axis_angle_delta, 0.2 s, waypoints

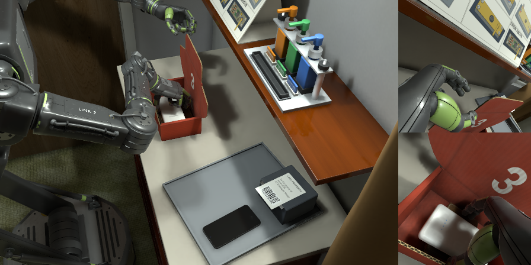R 480 63 844, 2 0 -100, 100 -1 2, 80, tips 15 0 124, 24 95 126, 6 95 125, -10 40 63, -21 39 59. L 563 201 1042, -2 -97 -25, -100 2 1, 34, tips 15 -22 124, 23 -71 125, 6 -72 126, -10 -40 66, -22 -39 59. Base. Camera 262 -930 1781, 21 66 -72, 96 -29 1

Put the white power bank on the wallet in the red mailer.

right position: -0.3 -0.2 3.7; rotation: 0.00 -0.71 -0.70 0.1; gripper: 9.2; thumb: 0.0 -1.0 -0.1; index: 0.0 0.4 0.0; middle: 0.0 0.4 0.0; ring: 0.0 0.0 0.1; little: 0.0 0.0 0.0
left position: 0.0 0.0 0.0; rotation: 0.99 -0.10 0.10 0.1; gripper: 3.4; thumb: 0.0 0.0 0.0; middle: 0.0 -0.1 0.0; ring: 0.0 0.0 0.0; little: 0.0 0.0 -0.1
base: 0.0 0.0 0.0
